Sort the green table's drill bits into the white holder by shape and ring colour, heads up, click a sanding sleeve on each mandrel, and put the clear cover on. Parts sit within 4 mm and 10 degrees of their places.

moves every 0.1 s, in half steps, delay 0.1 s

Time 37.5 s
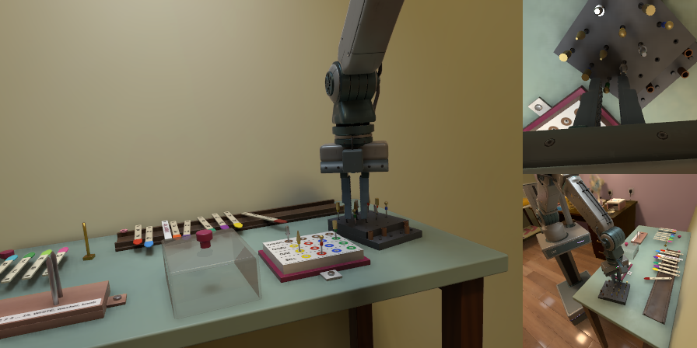C509 R537549412500600501596500471016e543438342

R500500500500500500484
hold
R500500500
hold
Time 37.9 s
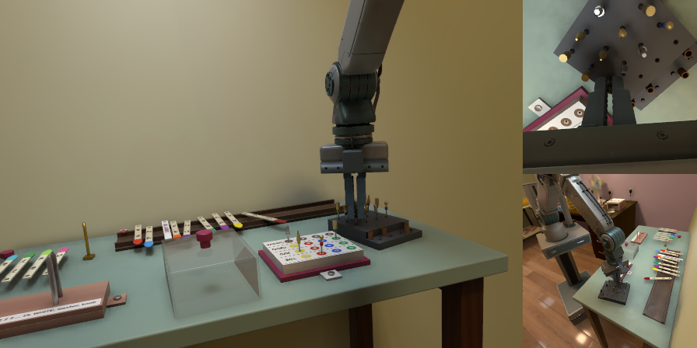C509 R537549412500600501596500471005e543439342

R500498500
R500488500e507494496
R500474500
R500450500
R499434494
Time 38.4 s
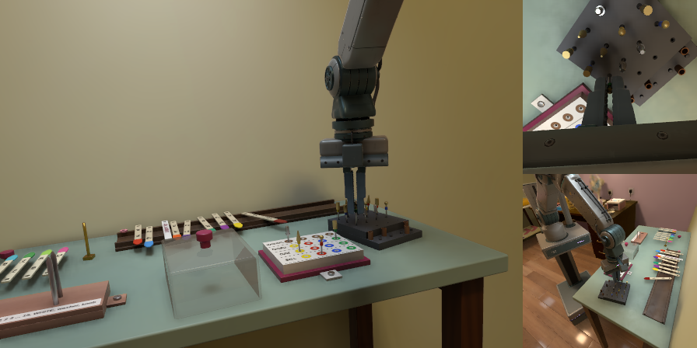C509 R537546412500600501596500471005e544437341

R489434467500508500500
R478450433500516500500
R467472409500522500500
R464492401500522500500
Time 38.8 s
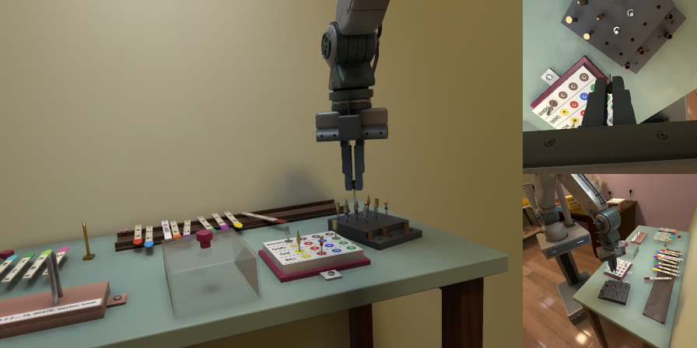C509 R534534404500600501593501464005e543428333

R470518414498520498500
R476536433498516500500
R486540462498510500500
R495532485
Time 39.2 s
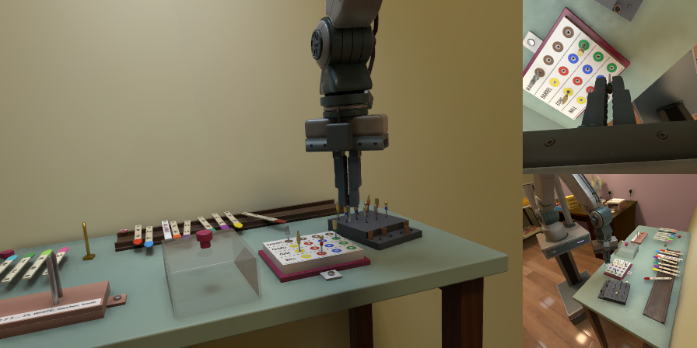C509 R528539387500600501588500452005e538420324

R500518498
hold
hold
hold
R502506502
